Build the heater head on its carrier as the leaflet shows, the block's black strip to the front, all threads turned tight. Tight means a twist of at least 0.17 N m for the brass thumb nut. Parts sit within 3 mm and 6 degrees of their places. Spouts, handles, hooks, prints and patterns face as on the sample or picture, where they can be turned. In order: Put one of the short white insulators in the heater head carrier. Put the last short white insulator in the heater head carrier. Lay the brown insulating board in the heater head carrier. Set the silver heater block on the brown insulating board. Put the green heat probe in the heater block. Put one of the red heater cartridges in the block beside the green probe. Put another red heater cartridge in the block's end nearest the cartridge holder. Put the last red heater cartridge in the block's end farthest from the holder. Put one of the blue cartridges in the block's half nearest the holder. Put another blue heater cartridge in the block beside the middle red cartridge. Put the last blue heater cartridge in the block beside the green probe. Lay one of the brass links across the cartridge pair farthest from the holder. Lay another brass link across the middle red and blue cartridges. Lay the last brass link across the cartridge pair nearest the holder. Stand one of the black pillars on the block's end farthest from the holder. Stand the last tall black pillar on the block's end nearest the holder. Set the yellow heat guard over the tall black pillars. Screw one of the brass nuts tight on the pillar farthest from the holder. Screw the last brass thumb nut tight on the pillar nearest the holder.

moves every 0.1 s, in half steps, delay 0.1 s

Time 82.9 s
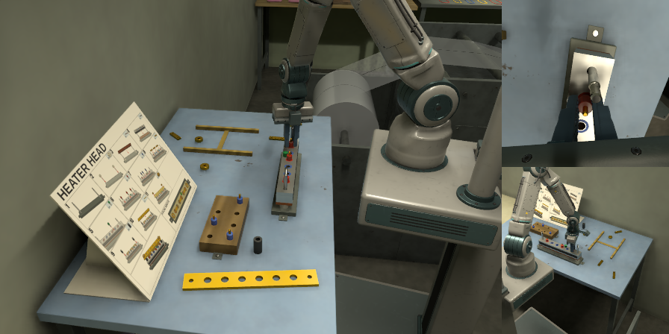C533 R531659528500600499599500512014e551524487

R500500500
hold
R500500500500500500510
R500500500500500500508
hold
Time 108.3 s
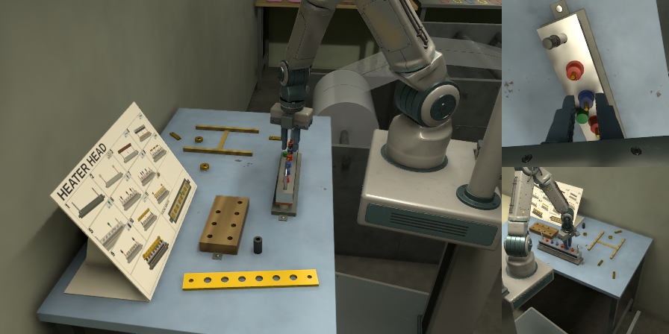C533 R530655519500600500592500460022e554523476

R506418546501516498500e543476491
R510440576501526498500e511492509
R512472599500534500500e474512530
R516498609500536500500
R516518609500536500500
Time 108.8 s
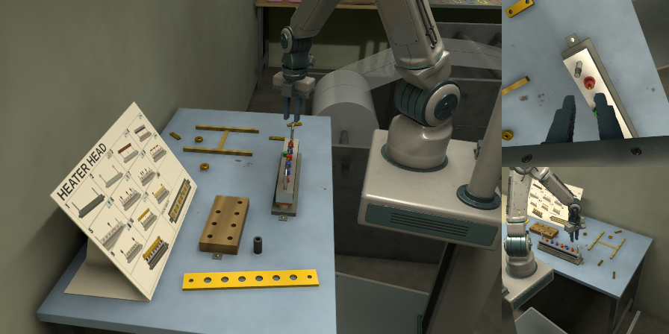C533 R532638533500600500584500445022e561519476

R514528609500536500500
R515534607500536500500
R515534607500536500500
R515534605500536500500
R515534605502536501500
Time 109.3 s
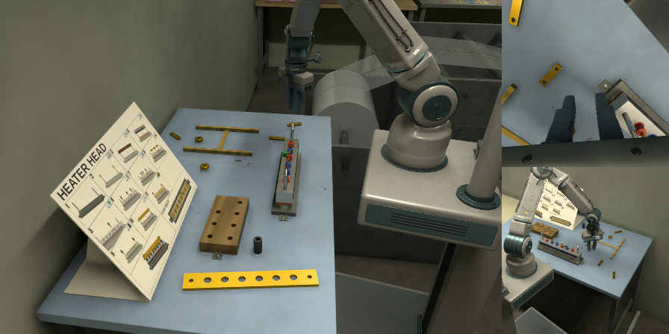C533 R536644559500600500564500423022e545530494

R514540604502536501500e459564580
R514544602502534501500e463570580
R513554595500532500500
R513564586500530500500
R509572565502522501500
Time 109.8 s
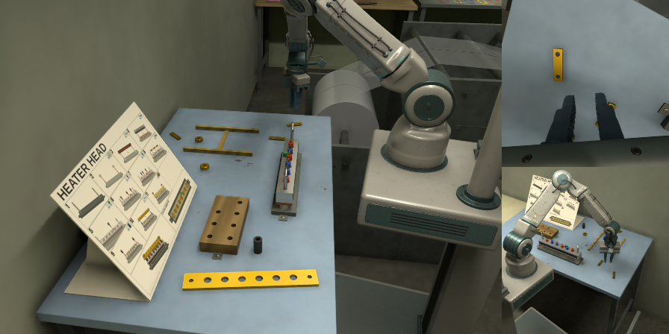C533 R540656588500600500534500406022e535547516

R505570539502514501500
R503552519
R501532507
R500514500
hold
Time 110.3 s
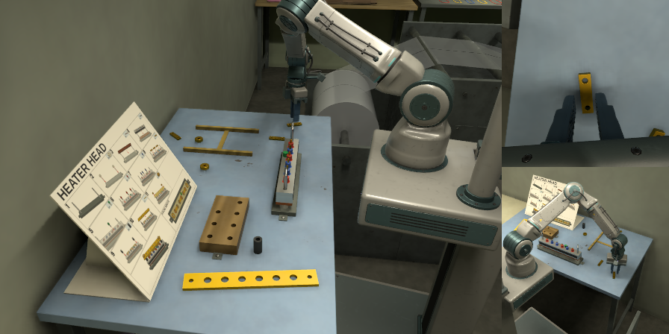C533 R542671598500600500522500403022e532560528

hold
R500500500
R500502500
R500512500500502500500
R502522501
R502524501
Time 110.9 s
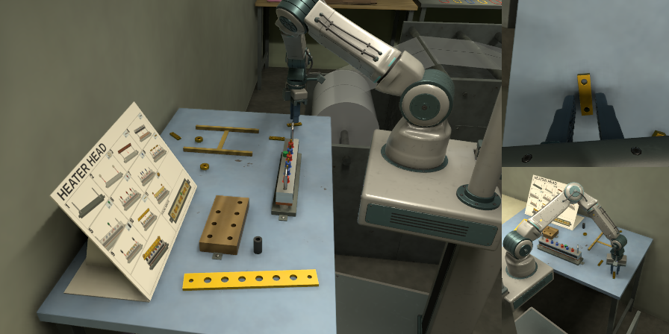C533 R541673598500600500522500402022e532560528

R500518500
R498510499
hold
hold
R500500500500500500478
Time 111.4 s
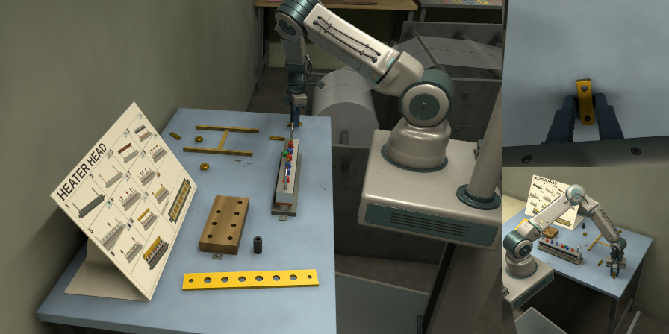C533 R542677598500600500522500402022e532563530

hold
hold
hold
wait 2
R501482494500498500500
R498462484500494500500
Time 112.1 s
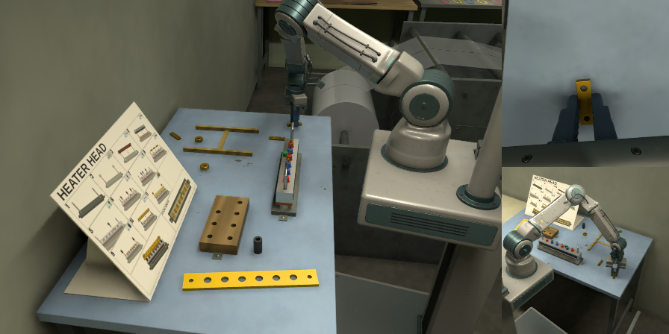C533 R542677598500600500522500402014e532563530

R494440458500482500500
R490430432500468500500e508432432
R487430414500460500500
R487436405499456497500
R488440403499454497500
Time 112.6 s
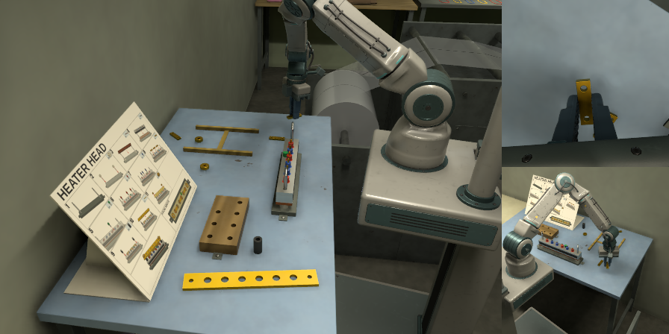C533 R539661583500600501544501410014e534548516

R487442400498454499500
R487444400500454500500
R487446400500454500500
R487446399500452500500
R487446399498452499500e568446423
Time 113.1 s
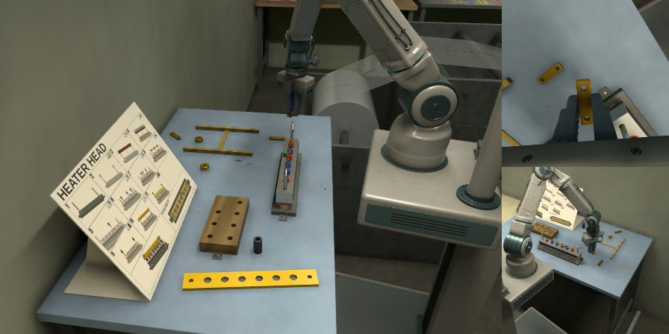C533 R536646557500600501577501437014e546529495

R486452396498452499500e570452430
R485464395498452499500
R485490400500454500500
R487518409500458500500
R491548435500470500500
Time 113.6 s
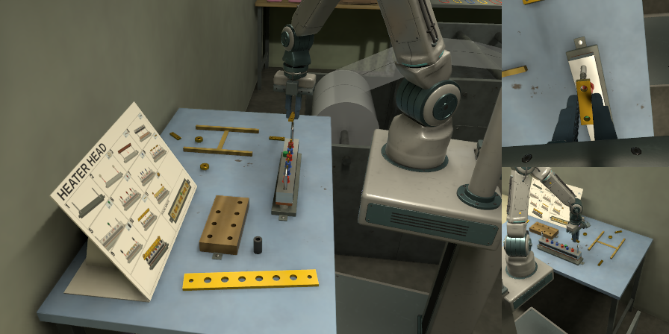C533 R532638530500600501597500475014e564517478

R494564465500484500500
R499558487498494499500
R499536497
R502516501500500500500
hold
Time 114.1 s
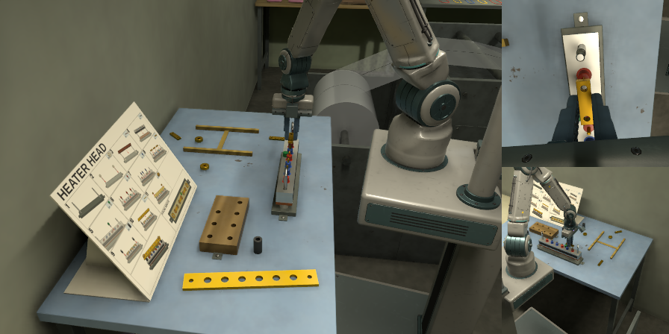C533 R531651523500600500599500486014e558520479

hold
hold
R498504499
R498512499
R498516499
R500518500
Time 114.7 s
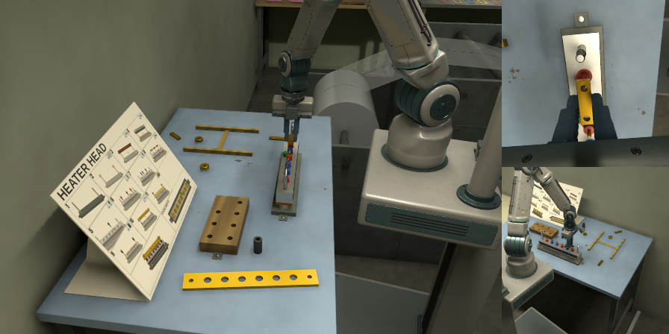C533 R531652523500600501599500486014e556521479

R502516501499500502500
R499514502
hold
R500502500
hold
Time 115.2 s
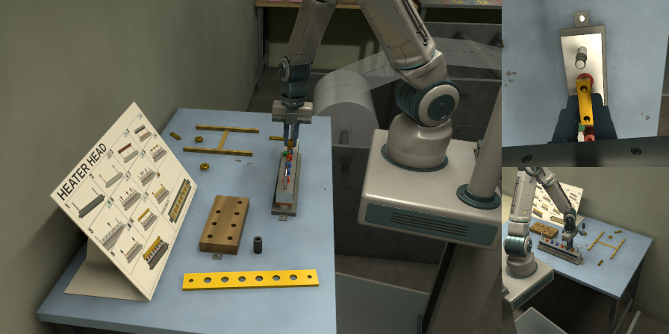C533 R530656524500600500599500486014e554523481

hold
R500500500500500500510
R500500500500500500508
hold
hold
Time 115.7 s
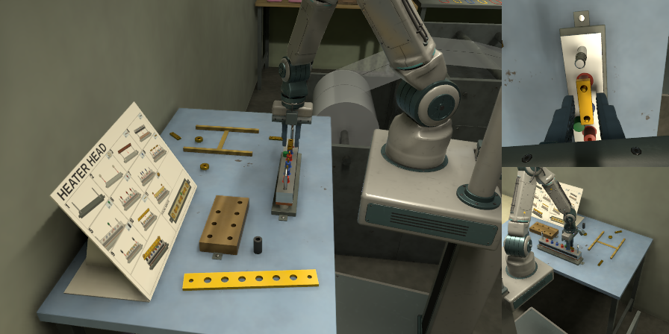C533 R531656523500600500599501486023e554523481

R500496500
R500480500
R499458502499498497500
R497432516499484497500
R495420537500466500500
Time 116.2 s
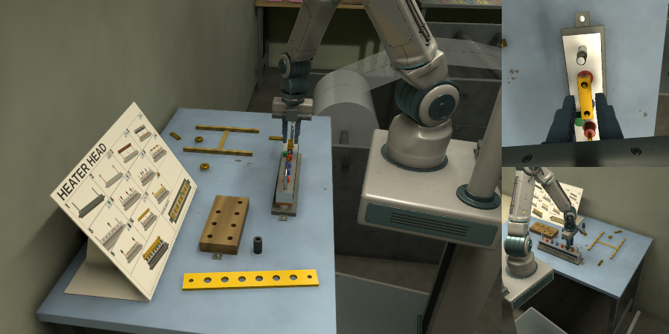C533 R531652524500600500599500486022e557521480

R491436561500446500500
R490466578500432500500e500500539
R486496583501424498500
R487512584502424501500
R489524585502424501500
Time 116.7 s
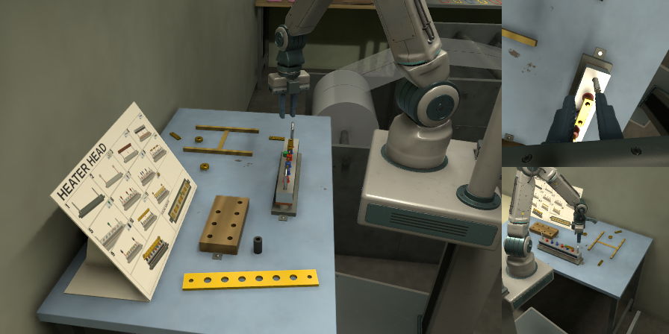C533 R529639537500600500596500528022e562518487

R489532585500422500503
R487544584500422500500
R488556582500424500500
R489574576502430501500
R489586565502440501500
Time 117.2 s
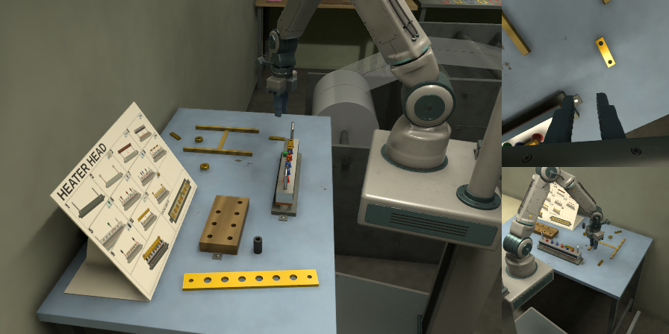C533 R526649561501600500550500587025e553526507

R493590545502458501500
R498584525500476500500
R500562509499488502500
R498538504
R500516500502500501500
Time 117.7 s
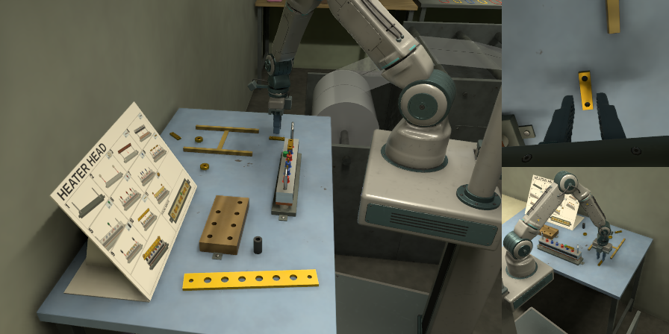C533 R524670572501600500518500598025e546540525

hold
hold
hold
R502510501
R502522501
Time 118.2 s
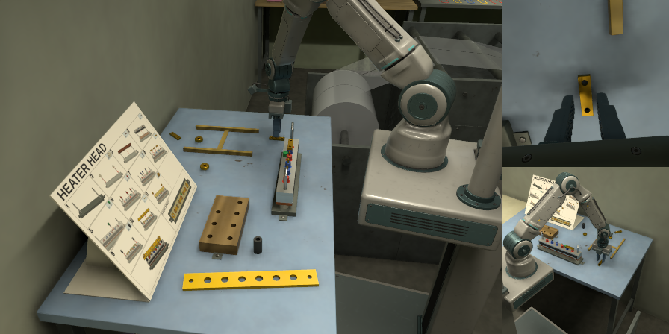C533 R524672572500600500517500598025e545541526

R502524501
R499518502
R500510500
hold
hold
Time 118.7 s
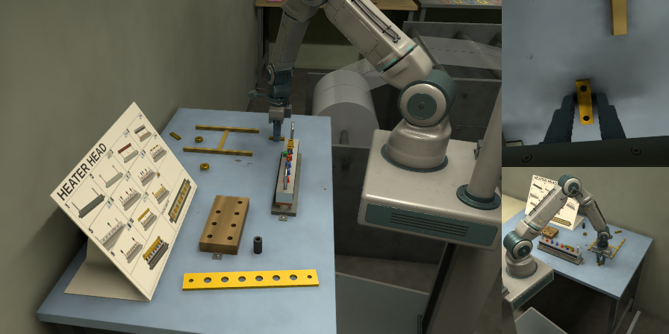C533 R524677572500600500517500598025e544544528

R500498500498500499475
hold
R500500500
hold
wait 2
R500482500e499490487
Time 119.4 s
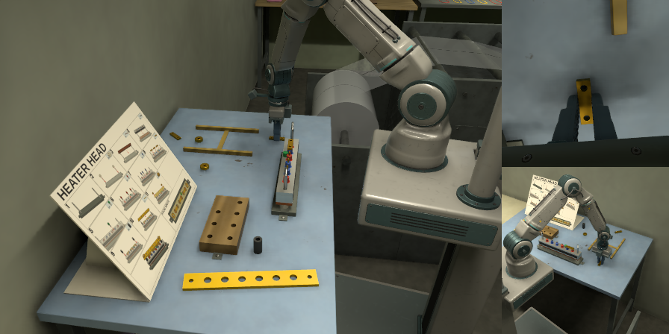C533 R524677572501600500517500598014e544544528

R500458500
R500424500
R502402496500504500500
R500390485500512500500
R502394466500522500500
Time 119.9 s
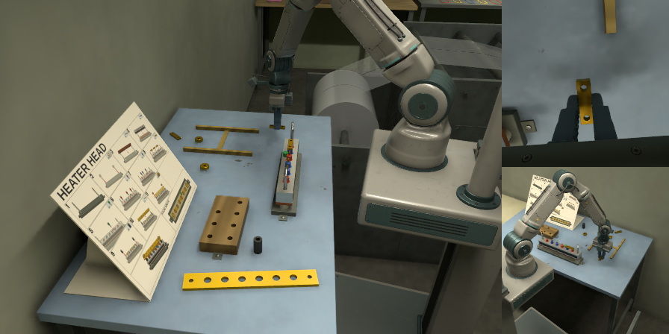C533 R524663572500600500518500598014e548536521

R504410441500538500500
R507428418500554500500
R506450400498566499500
R506470391498572499500e529468412
R507486388498574499500
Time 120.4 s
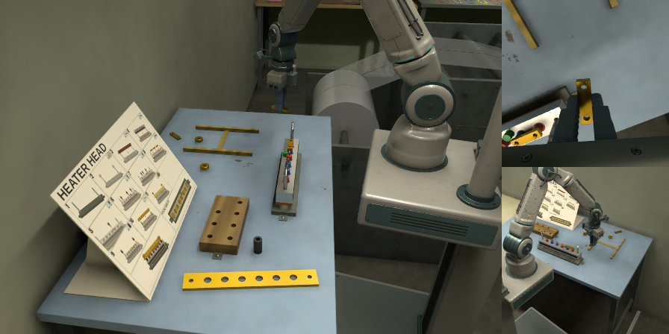C533 R525642558500600500549500587014e559521501

R508492386498576499500
R508496386498576499500
R506500387498576499500
R506510387500576500500
R508520392500574500500e515498437
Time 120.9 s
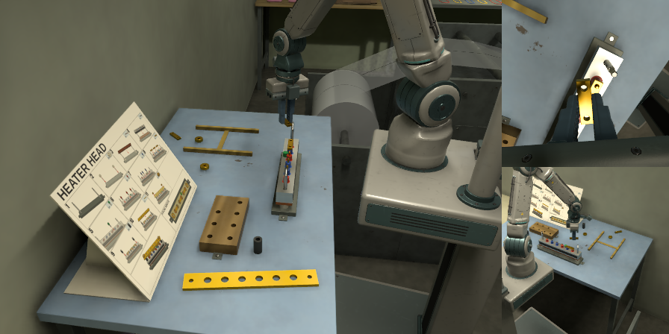C533 R527639528500600500593500538014e568515482

R506538411498560499500e491510446
R504550436498544499500
R501546468500524500500
R500530489
R503516499
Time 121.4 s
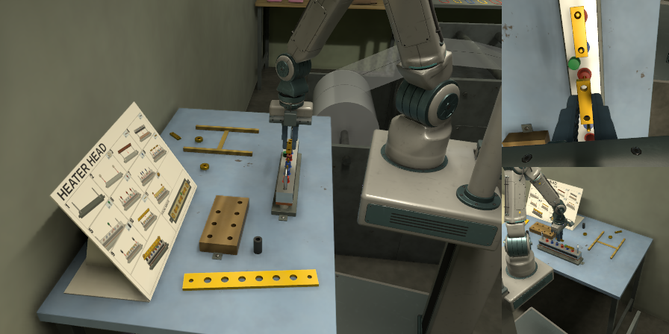C533 R528649505500600500599500485014e565518470

hold
hold
hold
R497504501
R497510501
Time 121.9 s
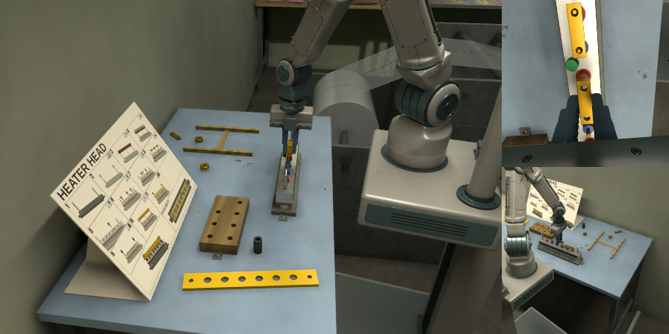C533 R528651505500600500599500484014e563519470

R497516501498500499500
R500518500
R500516500
R502514501
hold
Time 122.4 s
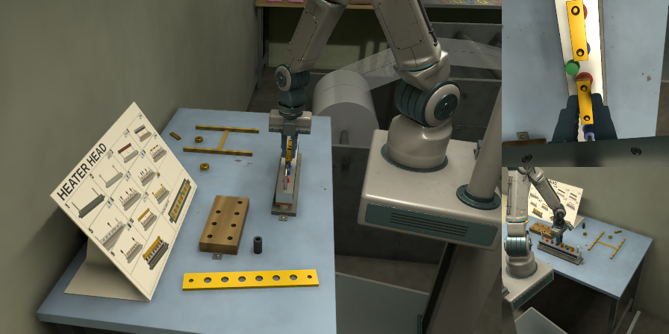C533 R528655505500600499599500484014e559521471

hold
hold
R500500500500500500510
R500500500500500500508
hold
hold
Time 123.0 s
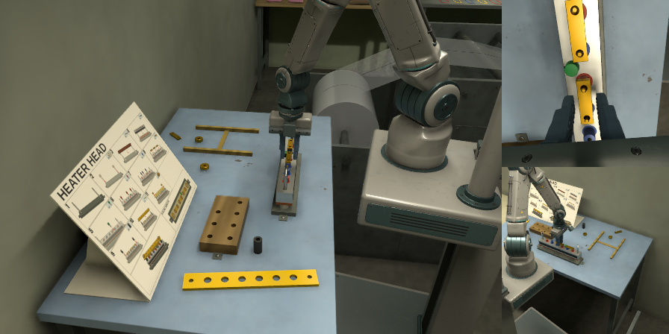C533 R528655505500600499599500485022e558521472

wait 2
Re501498507
Re506492522
Re509490534
Re511490540
Re510490537
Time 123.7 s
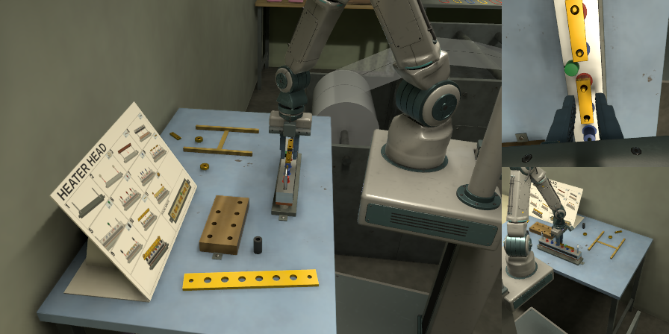C533 R528655505500600499599500485022e559520476

Re510492533
hold
hold
R498500499
hold
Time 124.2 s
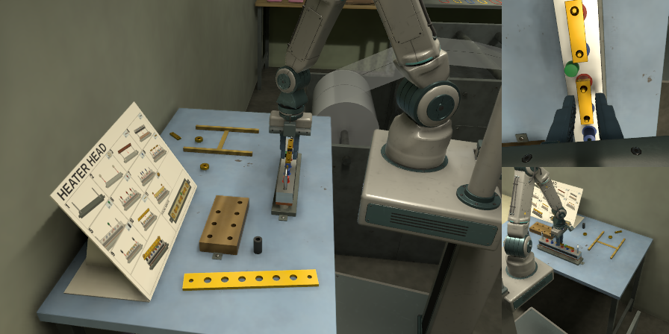C533 R528656505500600499599500485022e561518482

hold
R500484500
R494470504502498501500
R473464521504492502500
R449470541506486501500
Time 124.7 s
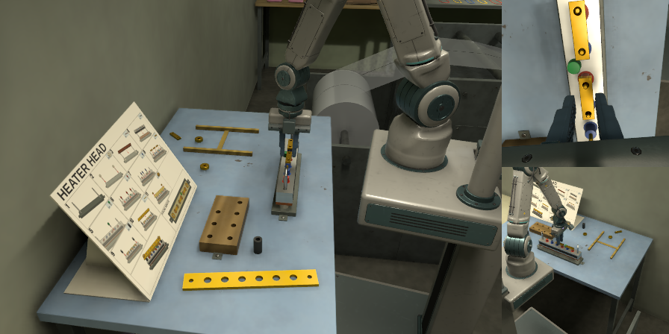C533 R527653505500600499599500485022e564517481

R429482558507482499500
R419496565510478498500
R413506569511476500500
R411510568511476500500
R413512569510478502500
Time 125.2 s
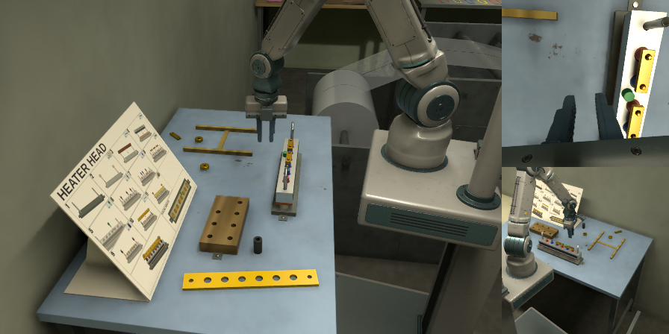C533 R509649520500600507600500502022e555522482

R414514567510478502500
R413512569510476502500
R411512568510476502500
R411512568509476504500
R413514569509478504500
